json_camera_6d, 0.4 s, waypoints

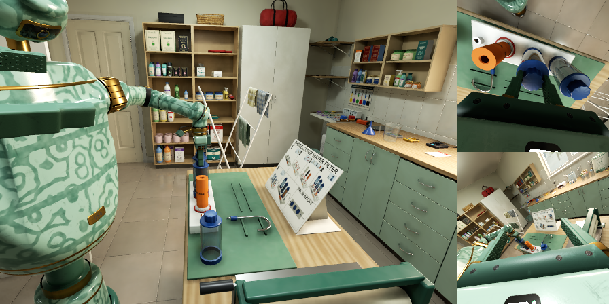R -173 -66 238, 62 -18 76, 70 55 -45, 110. L -122 38 1050, -1 94 34, -23 -33 92, 39. Base. Camera 608, 2 -94 -33
{"right": {"position": [-0.173, -0.066, 0.238], "rotation": [0.343, -0.814, -0.468, 0.704, 0.553, -0.446], "gripper": 0.110}, "left": {"position": [-0.122, 0.038, 1.050], "rotation": [-0.974, 0.063, -0.218, -0.227, -0.331, 0.916], "gripper": 0.039}, "base": [0.000, 0.000, 0.000]}

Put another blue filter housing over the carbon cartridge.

{"right": {"position": [-0.174, -0.066, 0.238], "rotation": [0.343, -0.814, -0.468, 0.704, 0.553, -0.446], "gripper": 0.110}, "left": {"position": [-0.122, 0.038, 1.049], "rotation": [-0.795, -0.230, 0.561, 0.606, -0.259, 0.752], "gripper": 0.033}, "base": [0.000, 0.000, 0.000]}
